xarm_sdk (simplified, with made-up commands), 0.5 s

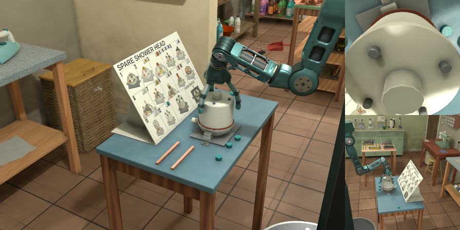R 373 -220 127, 0 0 -100, -1 100 0, 141, tips 0 -79 153, 68 39 152, -68 39 153. Base. Camera 725 985 766, -13 -87 -48, -99 17 -2
arm.set_servo_cartesian([372.7, -219.7, 127.1, -180.0, -0.2, -179.6])
arm.set_gripper_position(809)
arm.move_thumb(0.0, -78.9, 152.7)
arm.move_index(68.4, 39.5, 152.4)
arm.move_middle(-67.6, 39.0, 152.7)
base.move(0.0, 0.0, 0.0)

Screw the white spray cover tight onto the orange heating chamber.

arm.set_servo_cartesian([372.1, -220.0, 154.6, -180.0, -0.2, -179.6])
arm.set_gripper_position(808)
arm.move_thumb(0.0, -79.3, 152.7)
arm.move_index(68.5, 39.1, 152.5)
arm.move_middle(-67.3, 39.4, 152.8)
base.move(0.3, 0.0, 0.0)
